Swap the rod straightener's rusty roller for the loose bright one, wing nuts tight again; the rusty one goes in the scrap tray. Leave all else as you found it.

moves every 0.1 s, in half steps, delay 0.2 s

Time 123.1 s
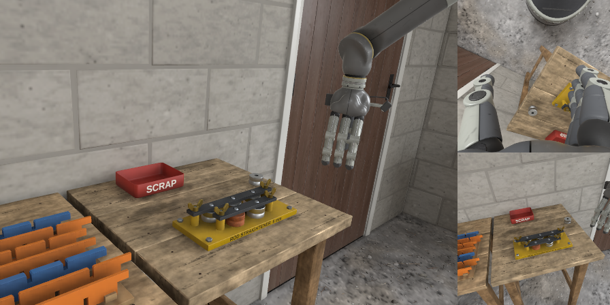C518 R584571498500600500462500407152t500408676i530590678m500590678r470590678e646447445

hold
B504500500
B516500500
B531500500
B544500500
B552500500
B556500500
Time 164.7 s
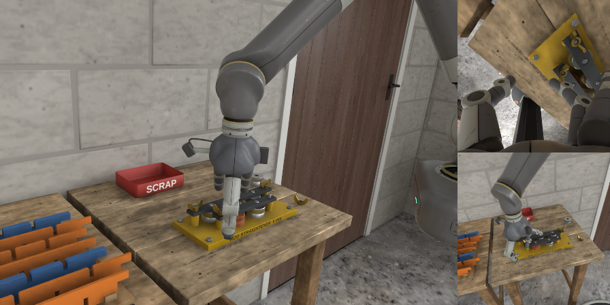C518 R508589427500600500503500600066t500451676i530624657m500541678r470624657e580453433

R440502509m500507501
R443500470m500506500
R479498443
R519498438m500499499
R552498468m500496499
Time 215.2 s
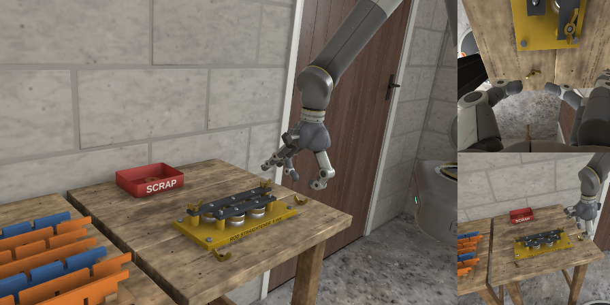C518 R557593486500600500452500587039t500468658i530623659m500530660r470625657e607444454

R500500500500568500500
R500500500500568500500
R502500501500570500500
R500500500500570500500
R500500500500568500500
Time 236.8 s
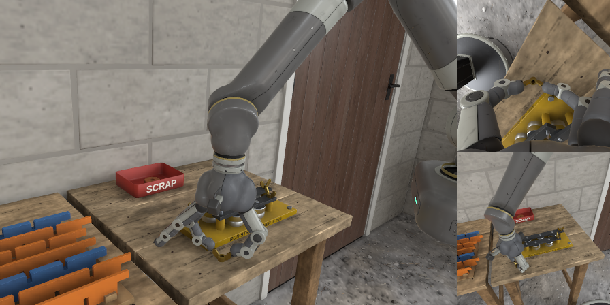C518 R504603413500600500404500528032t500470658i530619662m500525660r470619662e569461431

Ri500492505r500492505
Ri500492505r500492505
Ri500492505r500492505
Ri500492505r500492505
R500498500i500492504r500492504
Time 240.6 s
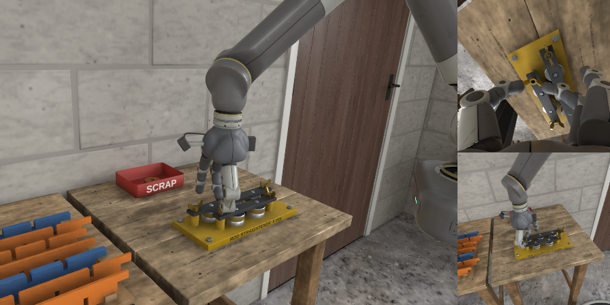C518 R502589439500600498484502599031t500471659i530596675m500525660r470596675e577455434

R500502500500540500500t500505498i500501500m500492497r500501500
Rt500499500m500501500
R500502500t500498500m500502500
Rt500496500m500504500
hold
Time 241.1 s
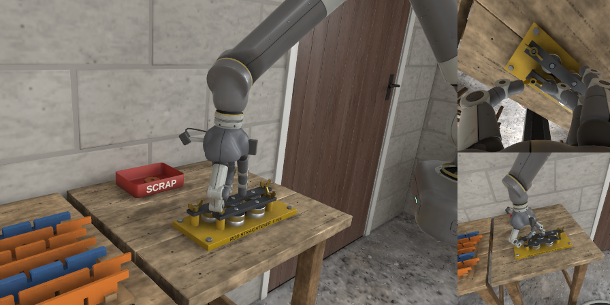C518 R502589439499600498521502598032t500470659i530596676m500525660r470596676e577455432

Ri500502499m500503500r500502499
Rt500499500i500515492r500515492
R498500499t500498500i500518489m500503500r500517490
R486502500503496500500i500519487m500503500r500516490
R473504496504490498500t500498500i500515489m500503500r500514490
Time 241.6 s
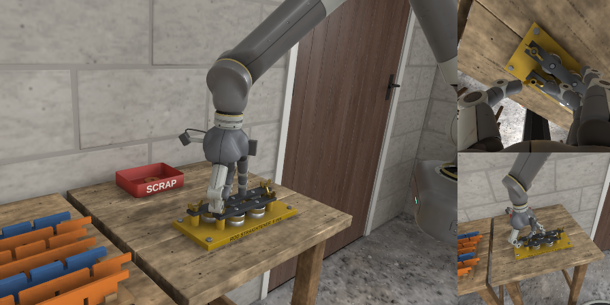C518 R502589439499600498521502598039t500467658i530605672m500530660r470605672e577455432

R475510480501488498500t500497500i500510492m500504500r500511491
R487514469500490500500i500506495r500507494
R507506480502494501500t500496503m500505505r500503497
R520498497502496501500m500504506r500503497
R532492500t500495508m500505508
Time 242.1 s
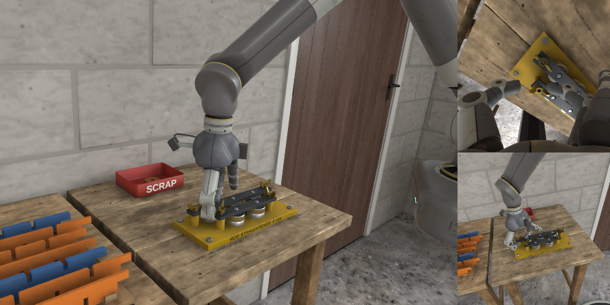C518 R498591435500600500513500599047t500464658i530623658m500534660r470620661e573458430

R536492491t500497505m500503504
R535492471t500494509m500506508r500503497
R528490454498498499500t500498503m500503505r500503497
R504490442t500496507m500505510r500503497
R474492443500498500500t500498503m500500505r500503497
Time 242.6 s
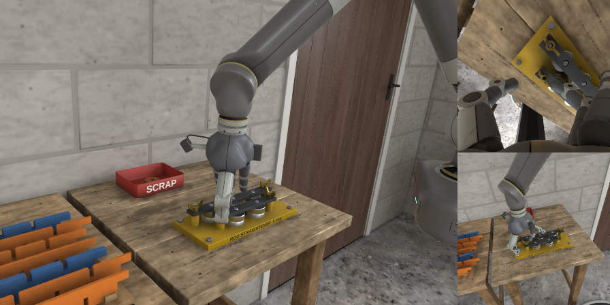C518 R506590430500600500511500599066t500456669i530624657m500546672r470618663e580453428

R450496470t500497505m500499506
R441498505500498500500t500498503m500495504r500505496
R456500542499496502500m500495502
R485502563499496502500r500506495
R527502556m500501499r500505496
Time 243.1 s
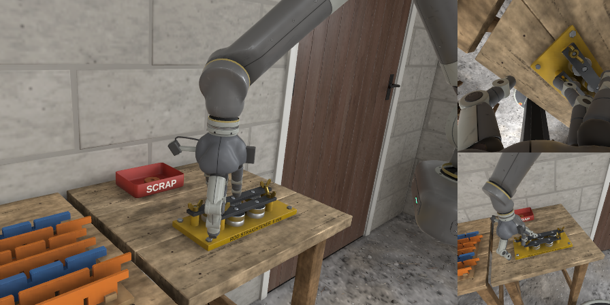C518 R497588423500600500509500600072t500451675i530624657m500547681r470617663e574457426

R556500532500498500500m500503499r500504496
R557500491500496500500m500503498
R542500458m500502498
R506500443
R470500449500498500500m500497498
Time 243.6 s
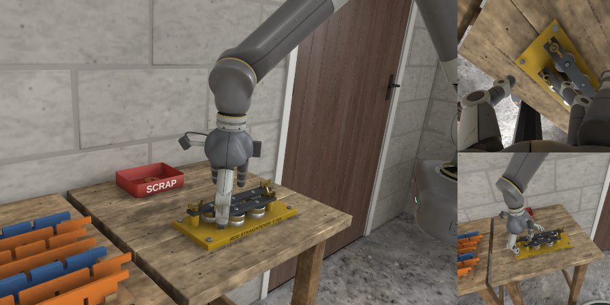C518 R506588429500600500506500600074t500451676i530624657m500549680r470624658e580453427

R447502482
R441500517500498500500m500495499
R464500548500496500500m500496499
R497502564m500499500
R535502551499496502500m500503501
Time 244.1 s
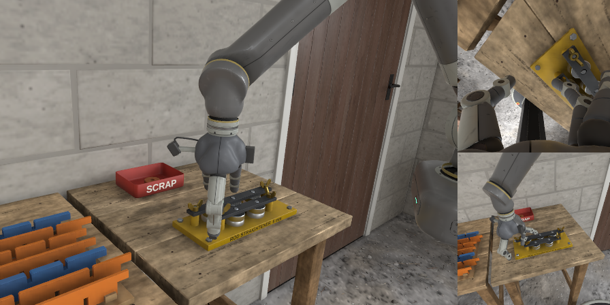C518 R497588424500600500505500600069t500451676i530624657m500544677r470624657e574457426

R559502524m500505501
R556500483500498500500m500506501
R537500450
R498500444
R463502455498498499500e474518492
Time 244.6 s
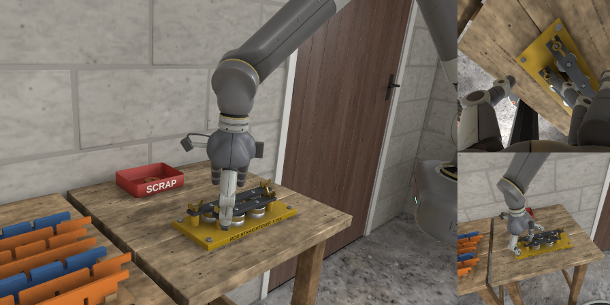C518 R507589428499600500502500600075t500451676i530624657m500550678r470624657e581453427

R444502490498496499500m500495500
R444500527m500494500
R470500553499496502500
R508502565500496500500
R542500544m500503500
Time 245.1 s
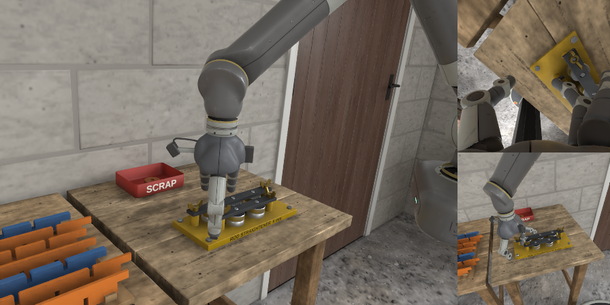C518 R497589425500600500500500600069t500451676i530624657m500543678r470624657e574457428

R562500512499498502500m500504500
R553500474500498500500m500504500
R527500448m500501500
R486502446501498498500
R456502462
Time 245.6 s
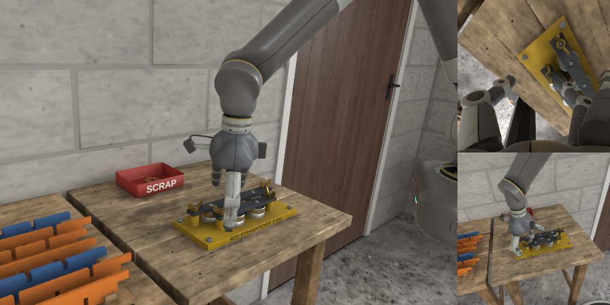C518 R508589428500600500498500600075t500451676i530624657m500549678r470624657e581453428

R445502498500498500500m500495500
R448500532499496502500m500495499
R474500550
R505502552
R523500536m500504501
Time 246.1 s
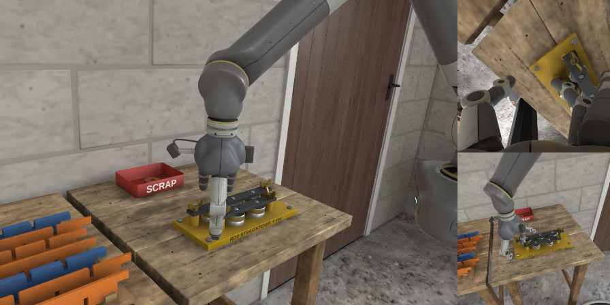C518 R498589425500600500496500600068t500451676i530624657m500542677r470624657e574457428

R529500518m500505501
R529502504m500505501
R532500493m500504501
R529500484m500502500
R523502477
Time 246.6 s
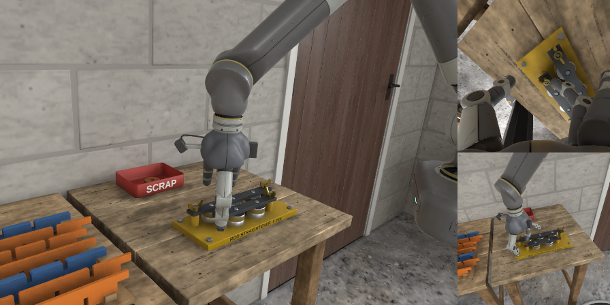C518 R503589431499600500494500600074t500451676i530624657m500548678r470624657e578454430

R517502483500502497500m500494500
Rm500489500
Rm500485500
R512502494m500482499
Rm500480499
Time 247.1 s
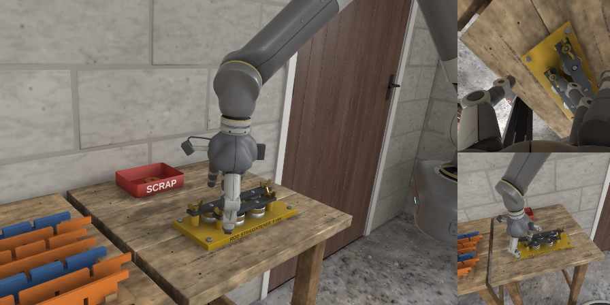C518 R505589429499600500493500600084t500451676i530624657m500559678r470624657e580453429

Rm500478499
Rm500476498
Rm500474498
R503500502m500473497
R491496520m500472497
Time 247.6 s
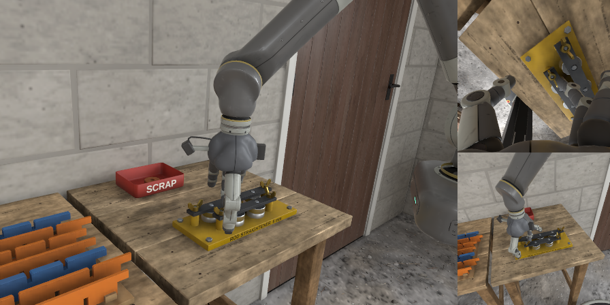C518 R505589429499600500492500600082t500451676i530624657m500557678r470624657e580453429

R488486521m500474496
R491470509t500499500
R498454499t500491500m500498500
R501438498t500486500m500513502
R500422500m500524503
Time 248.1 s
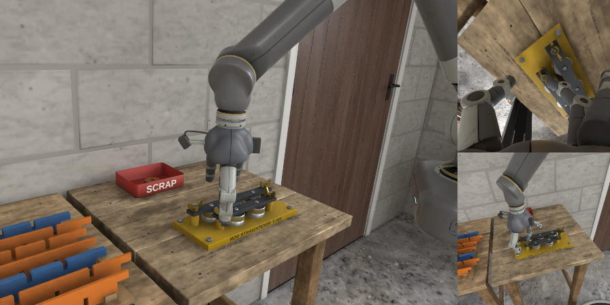C518 R504585433500600500494500600058t500451676i530624657m500532676r470624657e581452430

R499404502m500523501
R506396495m500515500
R515400486
R530426467m500503500
R551462448m500502500
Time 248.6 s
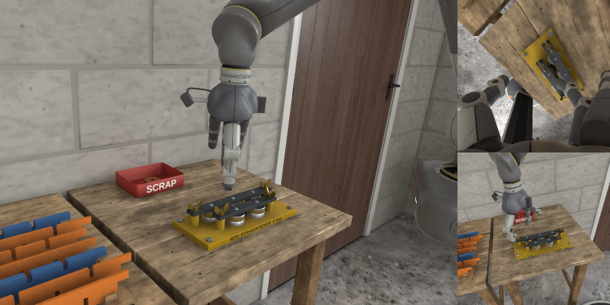C518 R504563432499600500495500600096t500438676i530624657m500557678r470624657e592447430

R559490441
R550502450
R533510467
R517514483
R507510493
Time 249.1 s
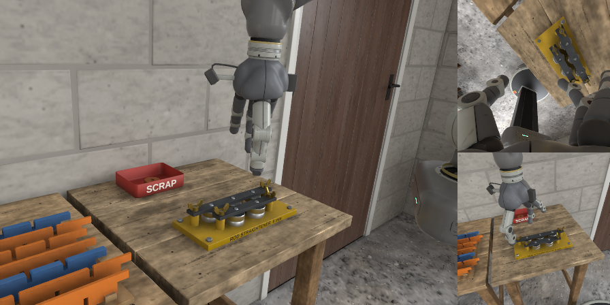C518 R517553419499600500495500600099t500437676i530624657m500560678r470624657e607441428

hold
hold
R500500500
hold
hold
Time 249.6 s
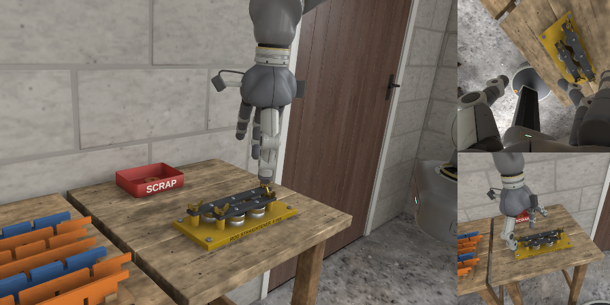C518 R519555418500600500495500600099t500437676i530624657m500560678r470624657e607441428

hold
hold
hold
hold
hold
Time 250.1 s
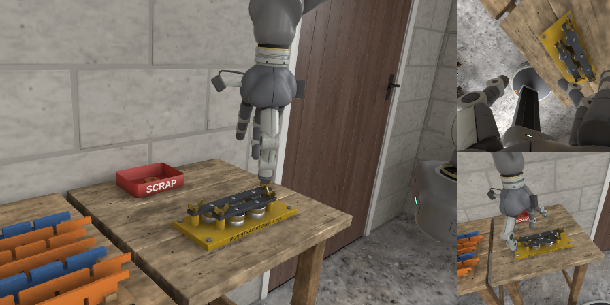C518 R519555417500600500495500600099t500437676i530624657m500560678r470624657e607441428

done
